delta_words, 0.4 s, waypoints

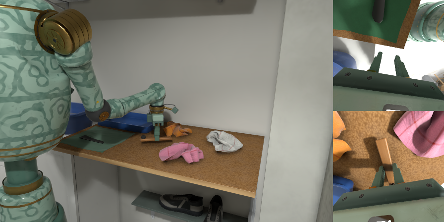R -42 404 1076, 0 100 1, 16 1 -99, 23. L -519 327 1123, 0 100 0, -44 0 -90, 35. Base. Camera 440, 0 25 97, 100 -1 0

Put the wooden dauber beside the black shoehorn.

R left 13 up 23 away 1 ccw 7 close 3 L right 0 B500500500
